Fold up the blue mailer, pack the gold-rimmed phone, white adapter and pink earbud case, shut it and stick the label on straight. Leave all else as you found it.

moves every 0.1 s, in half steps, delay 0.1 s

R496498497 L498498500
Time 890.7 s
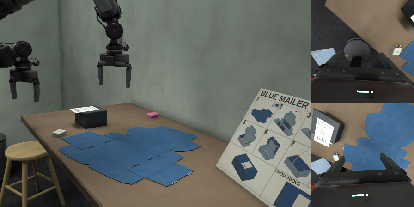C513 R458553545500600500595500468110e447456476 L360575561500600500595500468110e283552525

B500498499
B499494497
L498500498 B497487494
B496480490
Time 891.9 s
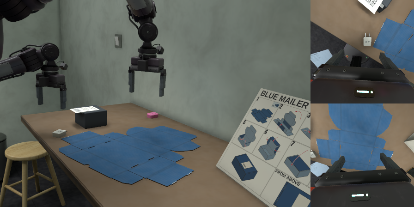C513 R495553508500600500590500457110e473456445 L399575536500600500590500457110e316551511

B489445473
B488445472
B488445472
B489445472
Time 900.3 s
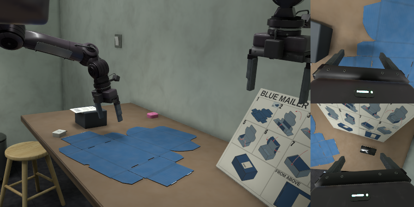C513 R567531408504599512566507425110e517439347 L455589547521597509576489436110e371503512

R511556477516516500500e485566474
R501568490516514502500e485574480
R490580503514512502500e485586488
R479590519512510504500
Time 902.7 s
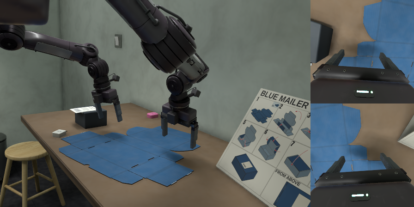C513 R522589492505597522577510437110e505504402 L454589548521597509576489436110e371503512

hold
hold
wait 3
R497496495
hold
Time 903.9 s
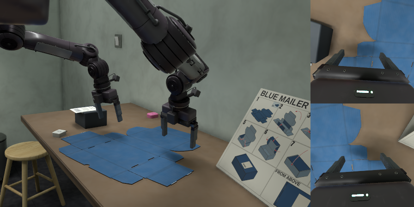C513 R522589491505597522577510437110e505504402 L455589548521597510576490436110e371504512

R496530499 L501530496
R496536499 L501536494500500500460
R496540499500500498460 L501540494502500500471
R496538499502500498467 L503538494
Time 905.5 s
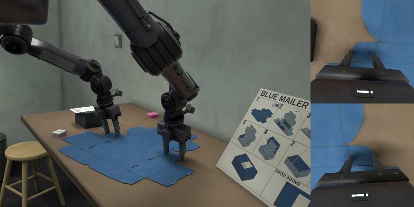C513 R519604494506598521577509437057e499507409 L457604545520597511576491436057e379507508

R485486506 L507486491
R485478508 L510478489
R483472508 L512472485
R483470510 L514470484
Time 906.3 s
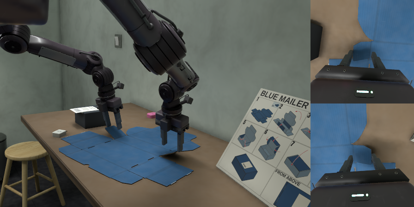C513 R517595495507598521577508437058e501506407 L459595544519598511576492436058e377506509

R464472525505498505500 L532474470
R460476529509498509500 L535478466493502491500
R457484531512498514500 L537482465488502484500
R453492534517496523500 L542490461481504477500
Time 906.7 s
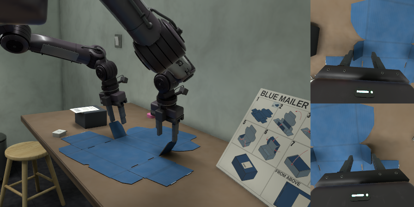C513 R512588500505597523577511437057e501505409 L465588539522597510576490436057e378506509

R451500536522496529500 L544502460476504472500
R453520534526496532500 L542520461472504470500
R458540529524496532500 L537540467474506470500e508510487
R471560518519496525500 L523558477479504475500
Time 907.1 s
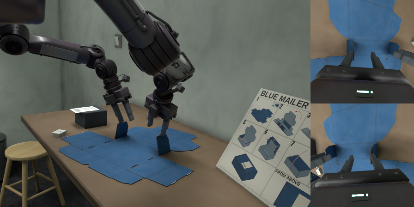C513 R502586508486591539574536443055e499507409 L474586531541591493569465437055e379507507

R477546523520496519500 L525546481483502477500
R478534511513498512500 L515534480
R482528502 L507528481
R486520498 L502520486500500498500
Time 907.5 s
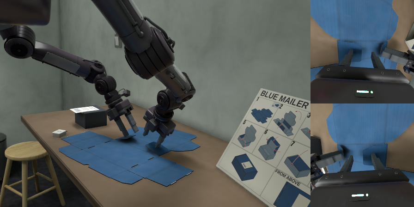C513 R498598512474585547570550449056e495509412 L479598528550585484564451440056e382509504

R492512499 L501512494
R492504499 L501504494
R494494497498500500500 L499492496500500502500
R497470495493502493500 L496470497505500509500
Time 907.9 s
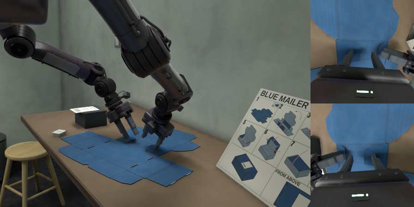C513 R497599512475585547571549449056e494509414 L479599527551585485564451440056e384509503

R503446490486504486500 L492446503512498516500
R519432480481504479500 L478432515519496523500
R531434468479504475500 L463434523521496525500
R536450446481502477500 L442450524517498523500
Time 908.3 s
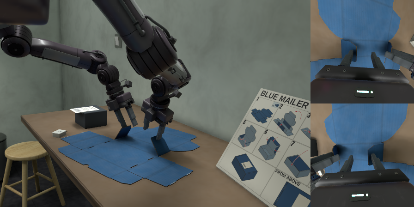C513 R500587509488592537575533442056e497509409 L476587529539592495570467437056e379509506

R532472428484502484500e527490463 L425472520514498518500
R518494416487502488500 L415492503510498514500
R498510411491500491500 L412510482509498509500
R482526411495500493500 L416526466505498507500e434502495
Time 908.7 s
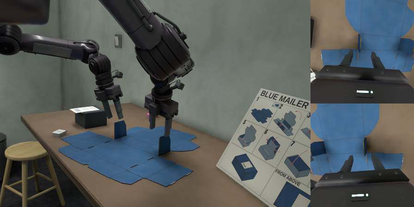C513 R505583493500596527577518438056e502507400 L459583532527596505574483436056e369507508

R473534414495502495500 L421534459503500506500
R473538418495502495500 L425538457503500505500
R473540420497500495500 L425540457503500505500
R471540417497500495500 L425540457503500505500
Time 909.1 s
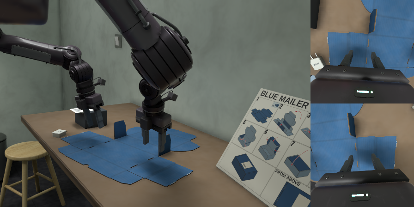C513 R500591475504597523577512437056e502509384 L442591523523597508576488436056e353508506

R471540419497500495500 L427540456503500505500
R467542431e500490454 L437542455
R467544447 L451544459
R473538464502500502500 L470538468500500498500
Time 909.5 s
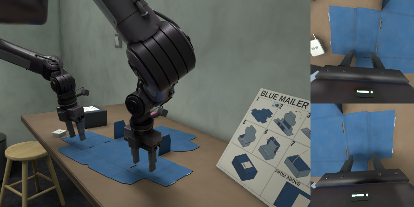C513 R493600458506597522577509437056e502508371 L427600513520597510576491435056e341506502

R481528479 L483528477498500498500
R489514490 L492514487
R495506495
L497506494
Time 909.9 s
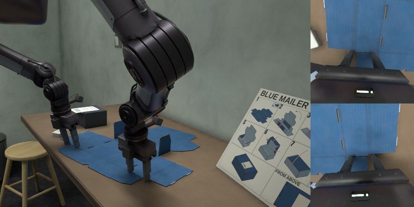C513 R490604455506597522577510437056e501508367 L424604510521597510576490435056e338506500

hold
R492506497 L497506492
R479506503 L504504484
R469506508501500504500 L511504475
R466504510 L514502474
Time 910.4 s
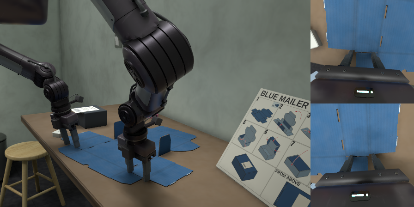C513 R490604455508597522577508437058e500508368 L424604510520597511576491435057e338506500

R473502506 L509500481
R483496504 L504494488
R483488506 L505486491
R485480508 L510478489
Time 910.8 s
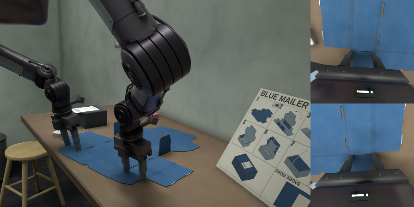C513 R487604456507597522577508437058e499509368 L425604507520598511576492435057e338507499

R485476510 L514474488
R482472512 L516472486e503496506
R480470513 L519472482
R477470517 L521470479
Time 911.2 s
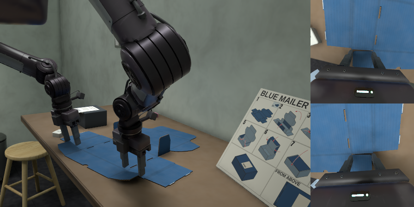C513 R486600456507597521577508437058e499509368 L426600507519598511576492436058e338506500

R473470521 L526470475
R468470524 L530472474
R466472528 L532474470495502493500
R461478531509498509500 L537478467491502489500
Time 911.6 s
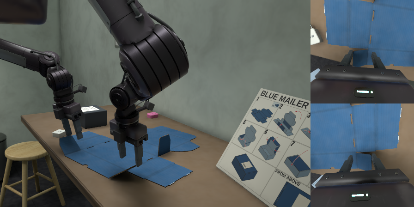C513 R483593458507598521577508437058e499510369 L429593505519598511576493436058e339507500

R457482533512498516500 L541482463488502484500
R452490538519498525500e500500498 L546490460481504477500
R448500539524496532500 L548500458474504470500
R453522536526494532500 L544520462472504470500
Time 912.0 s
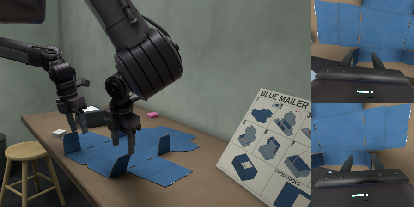C513 R476586464500596528576518438057e498511371 L436586498527596505574483435056e341508499

R459542531526496532500 L537540467472506470500
R473560519521496527500 L523558479477504475500
R477542523519498521500 L526542483483502477500
R480536511511498512500 L515536482492502487500
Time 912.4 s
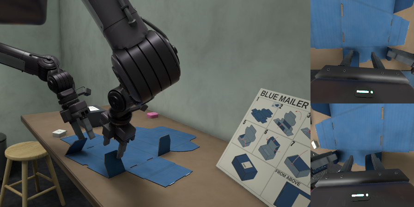C513 R468593472479588543572544446056e496512368 L444592491546588487566457439056e339509496

R483532504 L508532483
R490524503 L504524488
R494512501 L503514494
R494504501 L503504494
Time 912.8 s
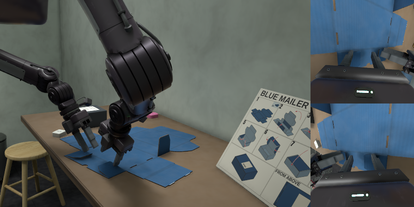C513 R465599474475585547570549448056e493514370 L447599489551585484563451440056e341512494

R496494501500500500500 L501492494498500502500
R498470498493502493500 L498470498505498509500e500494514
R505446493486502486500 L494448503512498516500
R519436482481504479500 L480434515517496523500
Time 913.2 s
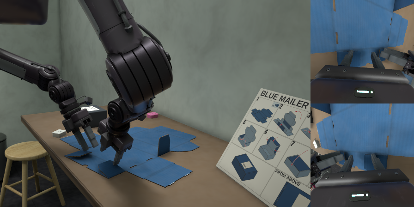C513 R465597474477587545571546447056e493514370 L447596489548587486565454439056e341511495

R534436472479504475500 L468436528521496525500
R560450472481502477500e524486515 L462450555519498523500
R586470475484502482500e530482516 L461470579515498520500
R597494473484498488500 L458494587510500517500
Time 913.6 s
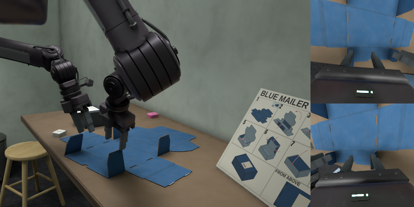C513 R472584469493594532576526440056e497512372 L441584496533595499572475436056e341508499

R595516467483496494500 L452516586502504518500
R588532464482494500500 L448532582498508518500
R584540461482492502500 L447540578496508518500
R584542461482492502500 L445542575496508518500
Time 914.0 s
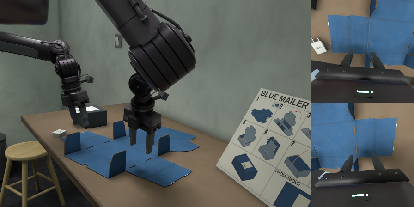C513 R493587462498598520579514440056e503508373 L431586515520598502573486433056e343505505

R582544463482492502500 L450542574496508518500
R570550473485492506500 L463550566492508515500
R556556486489494509500 L477556551490506511500
R533550496493496507500 L491550533491502507500
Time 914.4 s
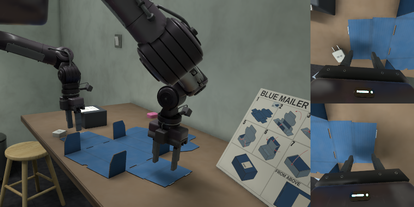C513 R511597455494600506582509443056e506506379 L421597531507600495570492429056e349504509

R514538504495498505500 L502538514494500503500
R504520503497500504500 L503520505
L498504500500500500500
L498504498
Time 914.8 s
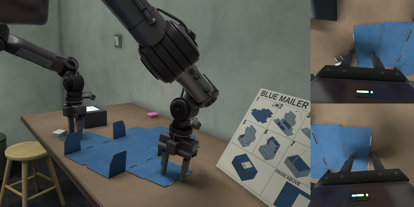C513 R516605455489599502583510444056e505507387 L420605536504599490569490429055e358505510

hold
R498508502 L500504498
R489508505 L505504491
R479508509 L510504483498500500500
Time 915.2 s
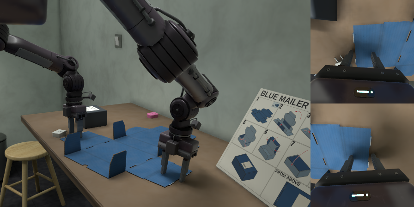C513 R516605455489599501582509444056e505507388 L420605536504599491569491428055e358505510

R476506511 L511504479
R476502511 L511500481
R481496507 L506494487
R483490506 L506488489
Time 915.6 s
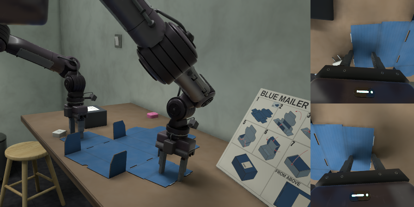C513 R514605456491600500582508444058e505508388 L422605535503600491570492429057e358506509

R485480508 L510480487
R483474510 L512474484
R480472511 L515472482
R478472513 L517472480
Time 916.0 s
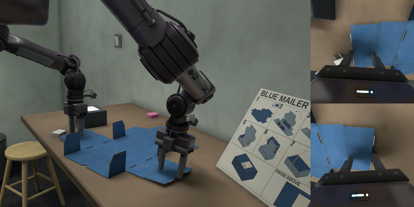C513 R514602457490600500582508444058e505507387 L421601535502600491570492429058e357505510

R475470517 L521472479
R471470520 L526470475
R466472524 L530472472
R464474527 L533474468
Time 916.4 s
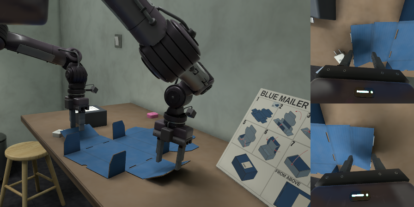C513 R512595458491600500582508444059e506506387 L423595533502600492570493429058e357504510

R459478531507498505500 L537480465495502491500
R459486531512498504500 L537486467498502488500
R464496527525500495500 L532496470509502477500
R468506524536500487500 L526506475519500466500e422498477
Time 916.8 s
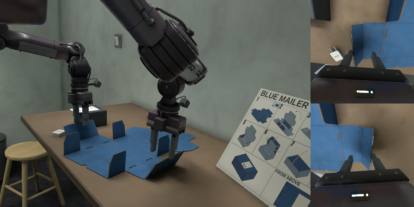C513 R507589462492600503582508444058e505507388 L429589528504600493570492429057e357505510

R472516516541500483500 L521518477523500463500
R476530513536502489500 L517530478518498468500
R492532511516512500500 L511530495504488484500
R495540505496518512500e488514527 L506540497488482500500
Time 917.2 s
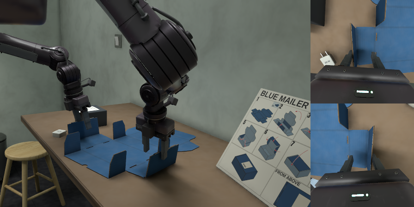C513 R502592466505596528583512445056e503507372 L433592525526596510568489428056e342504505

R495548503489514507500 L506548497492486511500
R495550503489506494500 L505550497504494513500
R492538501493502493500 L501536492507498509500
R492520501 L501520490
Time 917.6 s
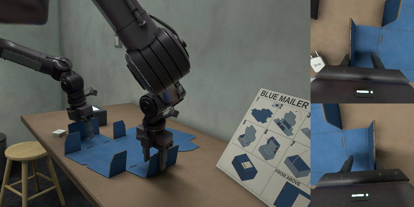C513 R502602468505597522577510437056e500511378 L435602525520597509575490435056e348509503

R490508503 L503508490
R489502505 L505502491
R487496506 L507494493
R489486505 L507484493
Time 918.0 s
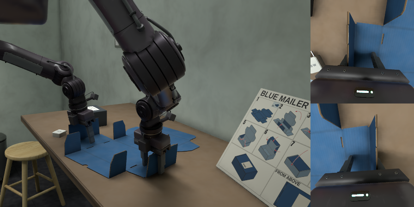C513 R501605468507598521577508436057e499512380 L435605524518598511576493435056e350510502

R487474506 L510474489
R485468510 L512468485
R480464511 L516462484
R478460515 L519460480
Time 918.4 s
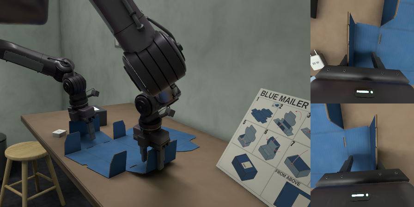C513 R500600469508598520577507436058e499512379 L436600523518598512576494435057e350510502

R473458521 L525460477
R468460526 L530462474
R464464529 L534464470
R462470529 L537470469e524506499
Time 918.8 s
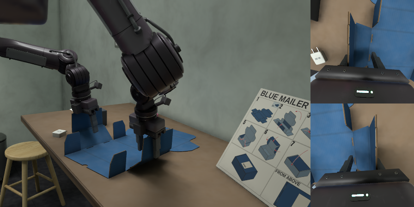C513 R496592472508598520577507436057e498513381 L440591520518598512576494435057e352510502

R464484529 L535482468e526506500
R466494528 L532494470
R466500528 L532500470
R468506524 L528506474
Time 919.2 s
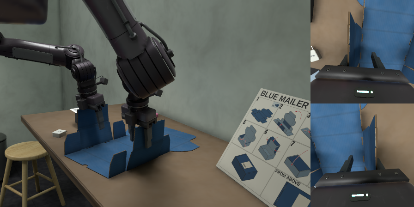C513 R489587478508598520577507436057e495515387 L447587514518598512576494435056e357512501

R480508513 L516508484
Re508498503 L505508493
hold
hold
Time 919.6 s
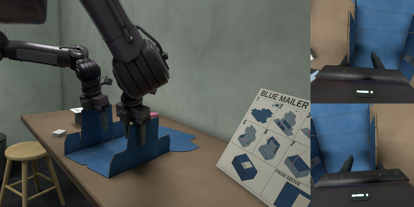C513 R485586481507598520577507436056e493515391 L451586511518598511576494435056e361514500

R511512491 L490512511499500496536
R526518483 L476518527
R546524472502500500500 L457524547
R556526461 L449522560
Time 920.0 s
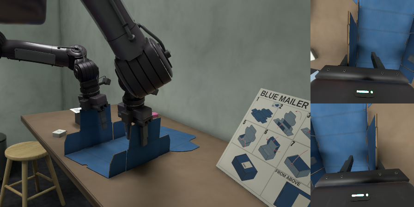C513 R488587479507598520577507436056e495515389 L448587513518598511576493435058e359513501

R544516447 L456484557
R517494432 L466436544e468470524
R481472421 L477406523
R450466421 L493398509502504500500e510472532
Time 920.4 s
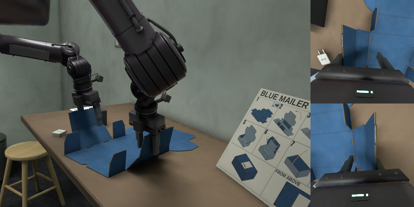C513 R497589469507598520577508436056e499511377 L439584525519598510576492435092e350508505

R439470431500492498500 L521422495508518503500e539470542
R440476449496482497500 L553456485511534508500e564472545
R449488477492470497500 L570484477513544508500e576480535
R459496503493458495500 L572498476513548508500e574492516
